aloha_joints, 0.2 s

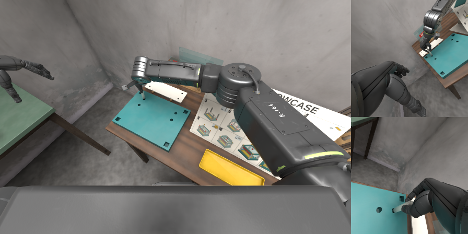R joints 80 -4 -94 68 52 -56 51, 563 171 109, 2 -1 -100, 85 53 2, 3, tips 13 27 105, 14 47 106, 5 37 56, -9 35 50, -18 34 46. L joints 135 102 -109 118 98 -79 -6, 393 411 297, 0 0 -100, -91 42 0, 81, tips 13 10 103, 18 -89 104, 3 -90 105, -11 -90 102, -24 -88 86. Torso joints 700. Base. Head 0 58. Camera 122 3 575, 52 0 -85, 0 -100 0
[2.352, 1.782, -1.911, 2.059, 1.712, -1.377, -0.109, 1.00, 0.013, 0.010, 0.103, 0.018, -0.089, 0.104, 0.003, -0.090, 0.105, -0.011, -0.090, 0.102, -0.024, -0.088, 0.086, 1.396, -0.072, -1.647, 1.185, 0.912, -0.985, 0.895, 0.03, 0.013, 0.027, 0.105, 0.014, 0.047, 0.106, 0.005, 0.037, 0.056, -0.009, 0.035, 0.050, -0.018, 0.034, 0.046, 0.700, 0.000, 0.000, 0.000, 0.000, 1.018]

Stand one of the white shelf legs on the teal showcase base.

[2.352, 1.782, -1.911, 2.059, 1.712, -1.376, -0.109, 1.00, 0.013, 0.010, 0.103, 0.018, -0.089, 0.104, 0.003, -0.090, 0.105, -0.011, -0.090, 0.102, -0.024, -0.088, 0.086, 1.385, -0.075, -1.655, 1.183, 0.885, -0.976, 0.910, 0.00, 0.014, 0.032, 0.103, 0.015, 0.041, 0.104, 0.005, 0.037, 0.056, -0.009, 0.035, 0.050, -0.018, 0.034, 0.046, 0.700, 0.000, 0.000, 0.000, 0.000, 1.018]
